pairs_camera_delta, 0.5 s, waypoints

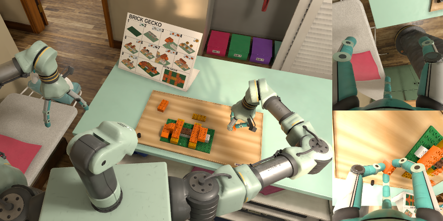R 292 62 1124, -16 57 81, -93 -36 6, 23, tips 0 -14 142, 21 7 145, -21 7 145. L -381 -9 966, -2 65 76, 100 -4 6, 142, tips 0 82 147, 71 -41 147, -71 -41 147. Base. Camera 970, 2 -65 -76

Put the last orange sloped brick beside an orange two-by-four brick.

R: position x=-98 y=+27 z=-31 rotation rx=+1.6 ry=-0.2 rz=-2.5 grip=-15 thumb thumb_x=+0 thumb_y=+1 thumb_z=-1 index index_x=-15 index_y=-3 index_z=-6 middle middle_x=+14 middle_y=-3 middle_z=-5 | L: position x=+0 y=+0 z=+1 rotation rx=+0.0 ry=+0.1 rz=+0.0 | base forward=+0 left=+0 turn_left=+0.0
